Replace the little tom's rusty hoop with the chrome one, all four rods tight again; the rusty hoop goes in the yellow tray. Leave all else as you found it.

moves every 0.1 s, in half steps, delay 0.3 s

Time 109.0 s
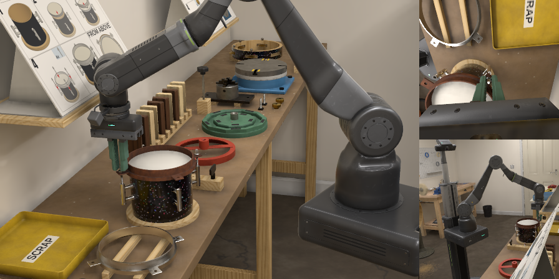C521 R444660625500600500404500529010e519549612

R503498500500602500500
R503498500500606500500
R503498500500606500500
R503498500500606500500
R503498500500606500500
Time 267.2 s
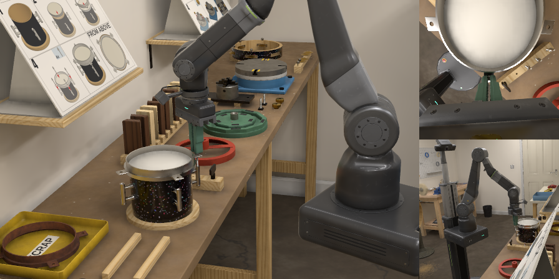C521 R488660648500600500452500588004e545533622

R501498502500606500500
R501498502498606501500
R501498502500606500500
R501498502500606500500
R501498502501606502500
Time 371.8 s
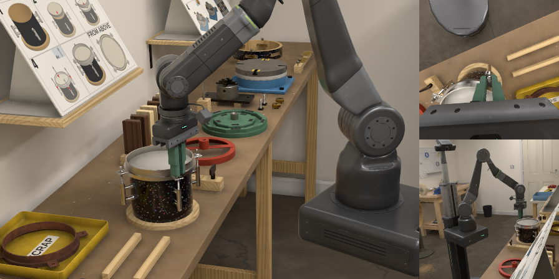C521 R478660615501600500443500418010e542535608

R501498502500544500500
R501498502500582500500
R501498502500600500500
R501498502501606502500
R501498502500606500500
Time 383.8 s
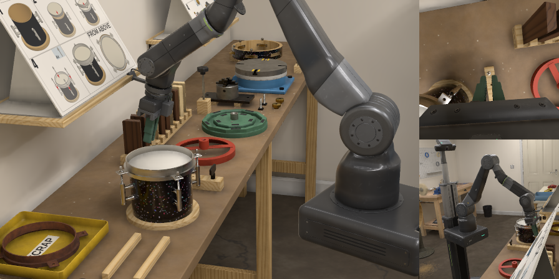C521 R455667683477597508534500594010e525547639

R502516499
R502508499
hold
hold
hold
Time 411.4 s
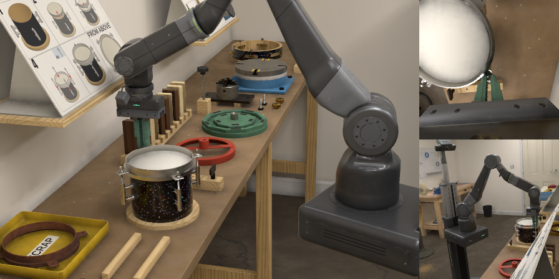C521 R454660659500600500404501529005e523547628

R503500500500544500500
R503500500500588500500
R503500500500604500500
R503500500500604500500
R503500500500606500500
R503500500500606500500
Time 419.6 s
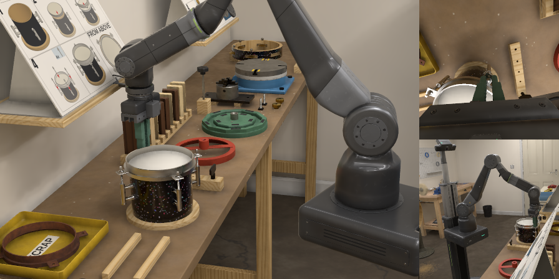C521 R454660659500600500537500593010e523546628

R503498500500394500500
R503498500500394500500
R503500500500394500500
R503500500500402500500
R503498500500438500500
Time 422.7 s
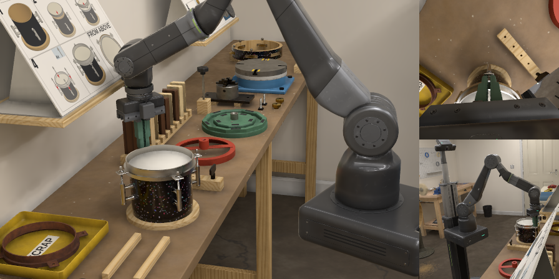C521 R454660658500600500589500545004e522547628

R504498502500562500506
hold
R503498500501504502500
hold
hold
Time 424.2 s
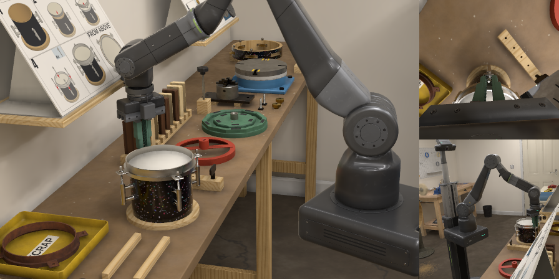C521 R454660659500600500577500564010e523547628

R502498499500396500500
R503498500500394500500
R503498500500394500500
R503498500500394500500
R503500500500394500500
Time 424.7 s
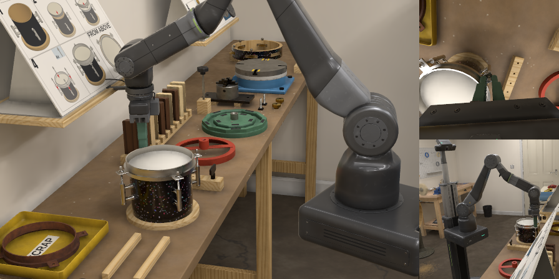C521 R454660658500600500490500599010e523546628

R503500500500394500500
R503498500500402500500
R503498500500438500500
hold
hold
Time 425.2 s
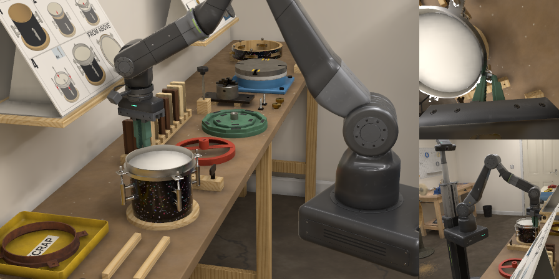C521 R454660658500600500412500547010e522547628

R503498500501500502490
hold
hold
hold
R503498500
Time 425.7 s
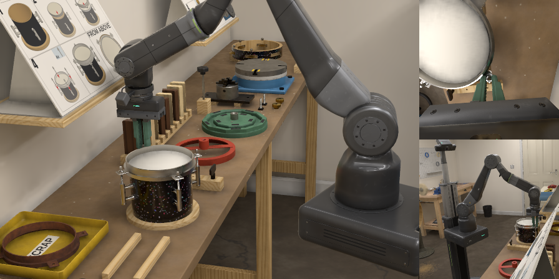C521 R454660659500600500404500530010e522547628

hold
R503498500500508500500
R503498500500544500500
R503498500500582500500
R503498500500602500500
R503498500498606501500
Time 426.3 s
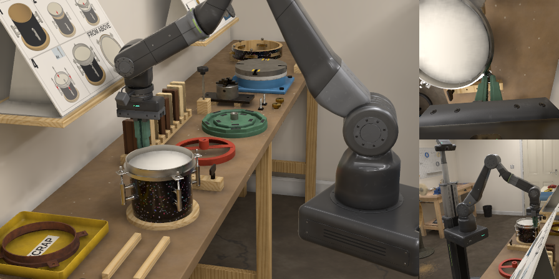C521 R454660659500600500405500532004e523547628

R503498500498606501500
R503498500500604500500
R503498500500604500500
R503498500500606500500
R501498502500606500500
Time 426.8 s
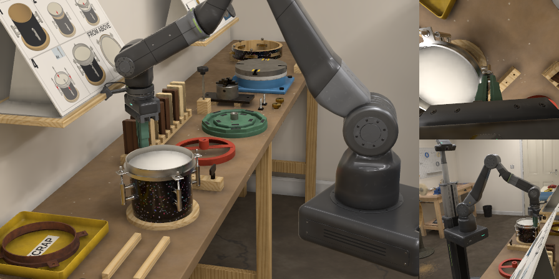C521 R454660658500600500464500593004e523547628

R501498502500606500500
R501498502500606500500
R501498502500606500500
R501498502501606502500
R501498502501606502500
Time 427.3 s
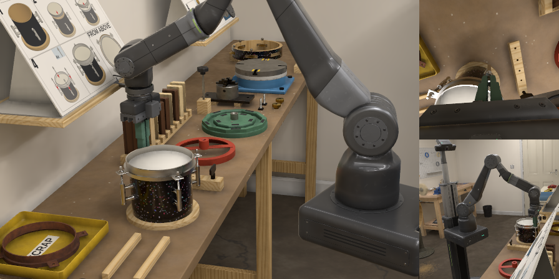C521 R454660658500600500558500582004e522547628

R501498502500606500500
R503498500500598500510
R504498502501562502506
hold
hold
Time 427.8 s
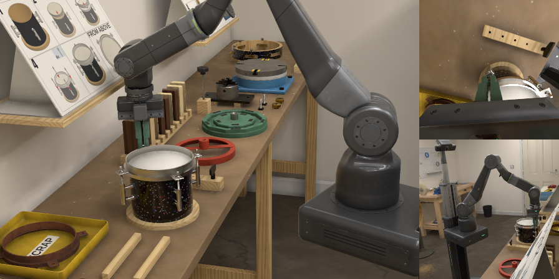C521 R454660658500600500600500497004e522547628

R504498502500500500500
R503498500
hold
hold
R502498499500492500500
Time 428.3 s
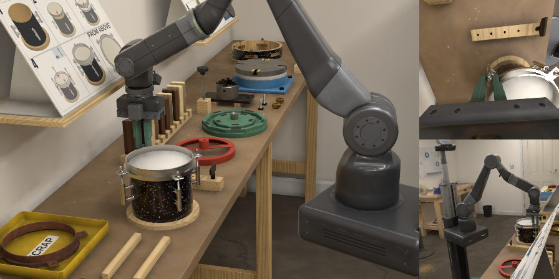C521 R454660659500600500595500470014e522547628

R502498499500456500500
R503498500500416500500
R503498500500398500500
R503498500500396500500
R503500500500394500500
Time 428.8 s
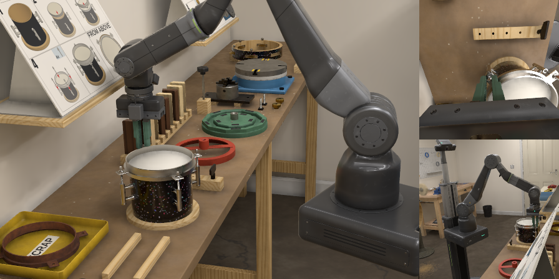C521 R454660658500600500599500483010e522547628

R503500500500394500500
R503498500500394500500
R503498500500394500500
R503498500500394500500
R503498500500396500500
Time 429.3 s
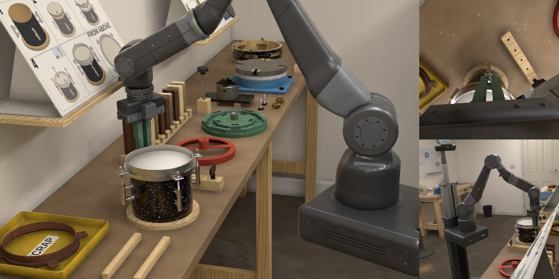C521 R454661659500600500570500571010e522547628

R503498500500396500500
R503498500500394500500
R503498500500394500500
R503498500500394500500
R503498500500394500500
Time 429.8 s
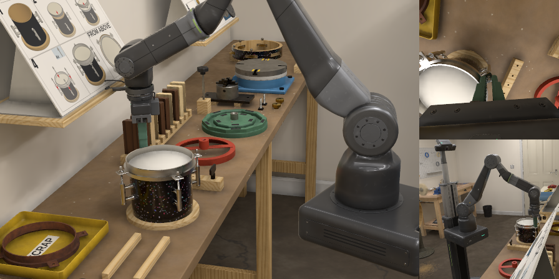C521 R454660659500600500480500598010e522547628

R502498499500402500500
R502498499500438500500
hold
hold
R503500500500500500490
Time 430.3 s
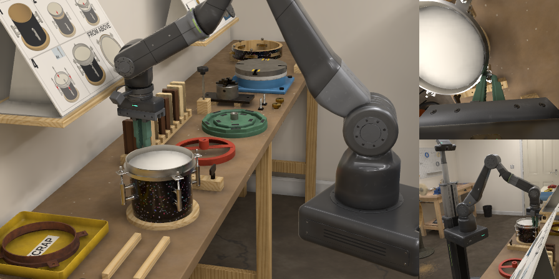C521 R454660659500600500408500539010e522547628

hold
R503498500
hold
hold
hold
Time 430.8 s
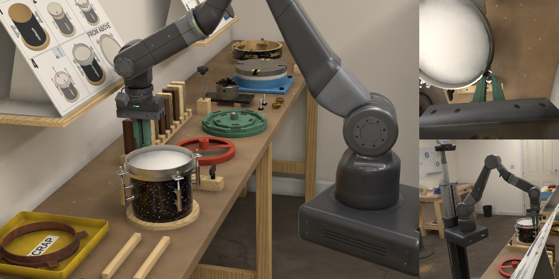C521 R454661658501600500404501530010e522547628

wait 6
R504496499498538501500
R504496499500578500500
R503496500500594500500
R503496500500594500500
R503496500500594500500
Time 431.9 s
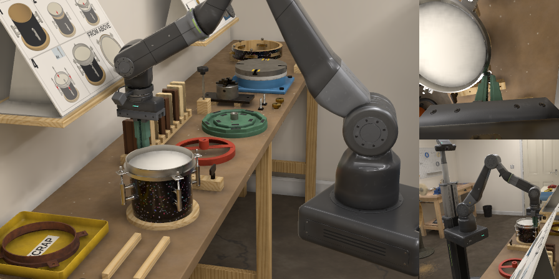C521 R454661658500600500412500547004e522547628

R504496499500586500500
R504496499500554500500
R504496499500520500500
hold
hold
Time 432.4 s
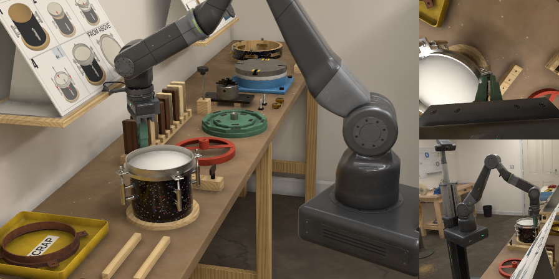C521 R454661658500600500474500597004e523547628

R504496499500500500510
R504496499500500500506
hold
R503498500
hold
hold
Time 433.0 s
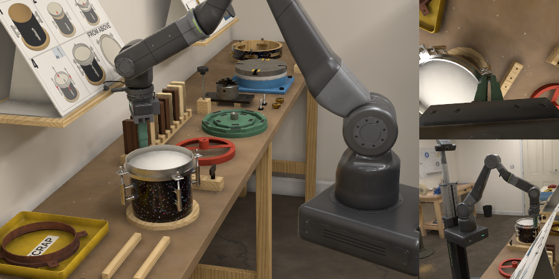C521 R454660658500600500479500598014e523546628

hold
hold
R503486500
R506474500500498500510
R520468504500486500500
R535472510500472500500
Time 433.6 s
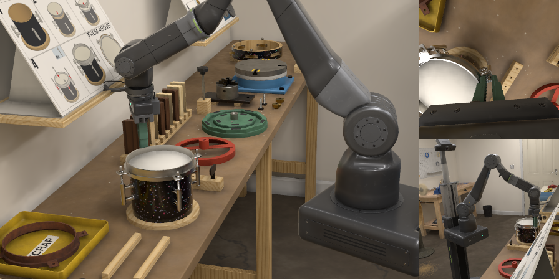C521 R454660658500600500478500598010e523547628

R555482516500464500500
R568492518500462500500
R573498521500462500500
R575500523500464500500
R575500520500464500500
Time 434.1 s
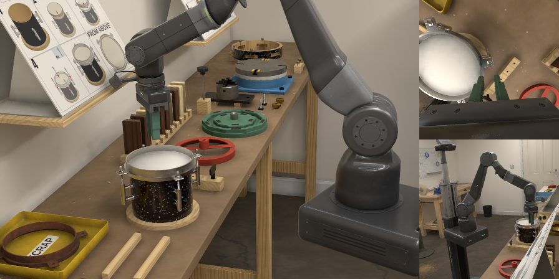C521 R463654661500600500458500591020e530542628

R575498520500462500500
R575498520500462500500
R574500519500464500500
R567506517500464500500
R555518516502462499500
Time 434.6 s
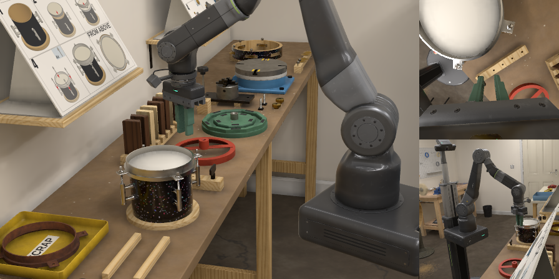C521 R483654666500600500430500571020e541536629

R539540512502464499500
R524558506500466500500
R511564501500470500500
R503558500500476500500
R502546499500486500500
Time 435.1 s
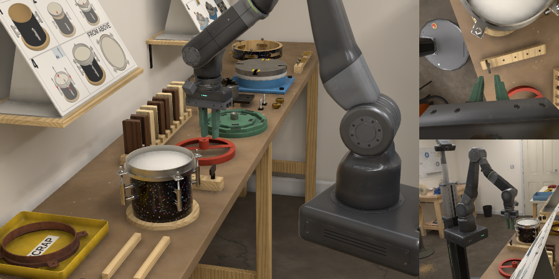C521 R497661670500600500410500543020e547533631

R502534499
R502522499
R503516500
R503508500
hold
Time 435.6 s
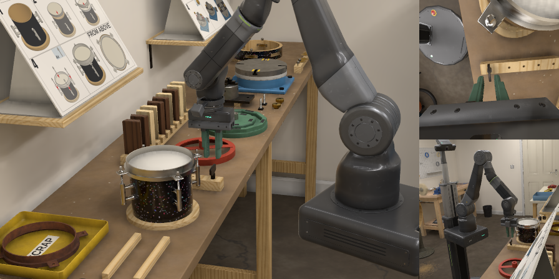C521 R497674670500600499404500530020e538539635

hold
hold
hold
R502500499
R500500497
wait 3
R503512500
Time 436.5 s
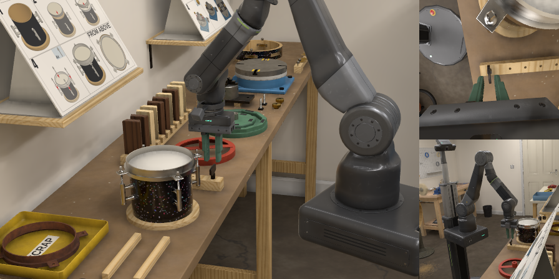C521 R497676670500600499405500530020e536540636

R502526499
R500532500
R500528500
R503520500
R503512500
R503506500
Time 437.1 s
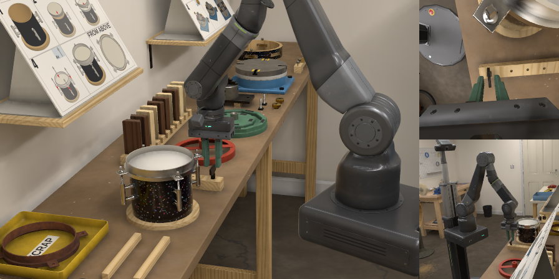C521 R497680670500600499405500530020e532542638

R502502499
hold
R502498499502500499480
hold
hold
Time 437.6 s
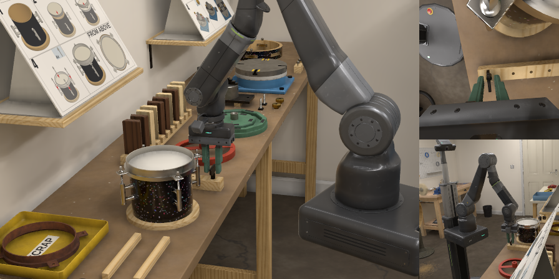C521 R497684670500600499405500530020e530544639

hold
hold
hold
hold
hold
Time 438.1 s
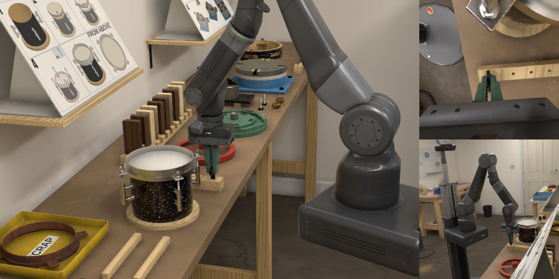C521 R497684670501600500405501530005e529544639

R503492500
R503482500
R502472499
R502462499500502500500
R502450499500514500500
R503440500500528500500
R503434500500534500500
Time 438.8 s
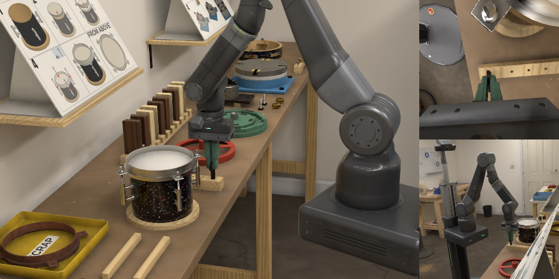C521 R497679670501600500405501530005e532542638

R502432499500538500500
R502430499500538500500
R502430499500538500500
R499434496500538500500
R497440490500538500500
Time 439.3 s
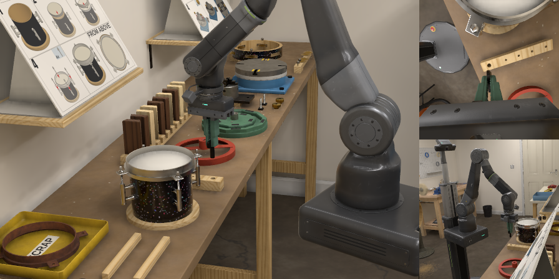C521 R497663670500600500417500555005e544535633

R493452477500538500500
R489462465500538500500
R481476450500538500500
R476486441500538500500
R477492439498536501500
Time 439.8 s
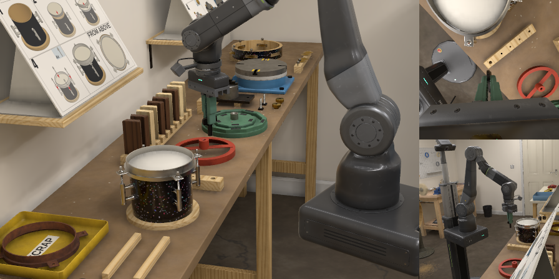C521 R496648667500600500441500581005e555530627

R478494440498534501500
R481502450498528501500
R487510464500520500500
R494516481500512500500
R499516493
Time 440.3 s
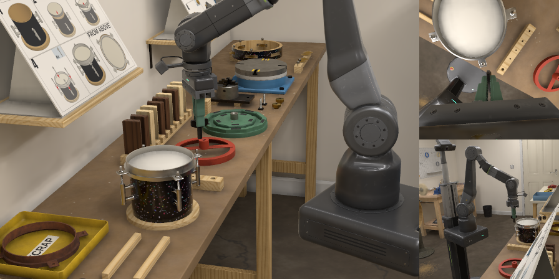C521 R489645652500600500471500596005e556529621

R501512502
R501510502
hold
hold
hold
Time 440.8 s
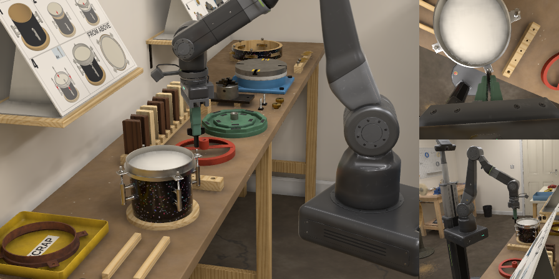C521 R488648648500600500478500598005e553530620

R503500500
R503502500
R503504500
R501504502
R501506502
R503508500
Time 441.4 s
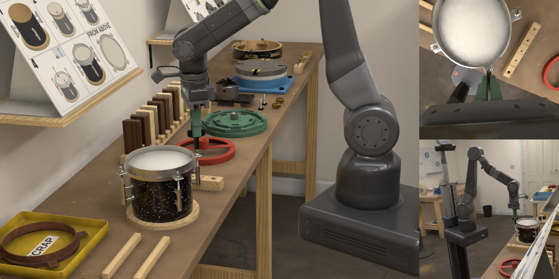C521 R488650648500600500478500598005e553530620

R502508499
R502508499
hold
R503502500
hold
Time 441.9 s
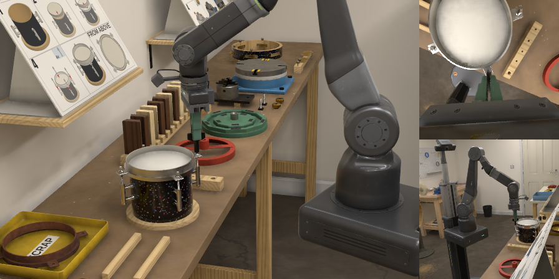C521 R488652648500600500478500598005e551531621

hold
hold
R503498500500520500500
R503498500500538500500
R503498500500546500500
R503498500500546500500
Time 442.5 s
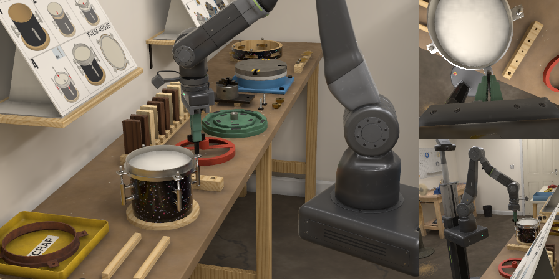C521 R488652648500600500478500598005e551531621

R503498500500544500500
R503498500500542500500
R503498500500540500500
R503498500500534500500
R503498500500524500500
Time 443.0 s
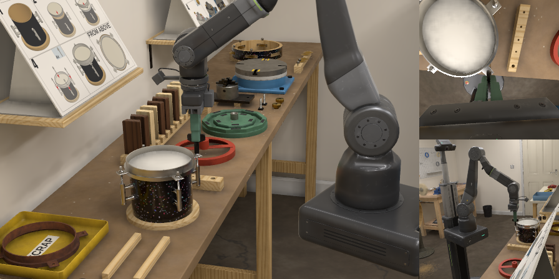C521 R488652648500600500517500599005e551531621

R503498500500516500500
R503498500500512500500
R503498500500510500500
R503498500500510500500
R503498500500512500500
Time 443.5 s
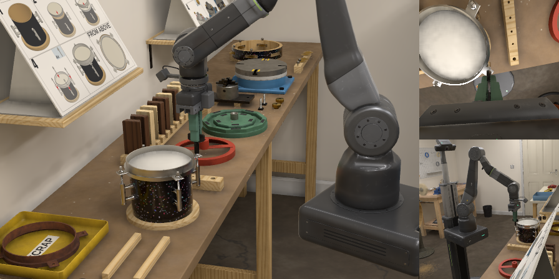C521 R488652648500600500542500591005e551531621

R503498500500498500500
hold
hold
hold
hold
